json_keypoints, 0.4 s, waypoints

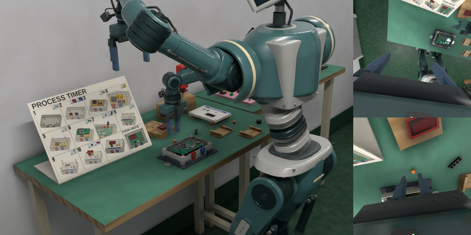R 477 35 57, 0 1 -100, 0 -100 -1, 30. L 321 345 438, 0 0 -100, 0 -100 0, 110. Base. Camera -752 1198 818, 67 -64 -38, -71 -71 -4
{"right": {"points": [476.8, 33.7, 176.7, 476.4, 59.6, 56.9, 476.7, 9.6, 56.5]}, "left": {"points": [321.4, 344.6, 558.4, 321.5, 279.6, 438.4, 321.4, 409.6, 438.4]}, "base": [0.0, 0.0, 0.000]}

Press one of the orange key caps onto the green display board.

{"right": {"points": [478.4, 32.0, 163.0, 478.2, 57.4, 43.1, 478.6, 7.3, 43.0]}, "left": {"points": [321.4, 344.7, 558.4, 321.5, 279.6, 438.4, 321.4, 409.6, 438.3]}}
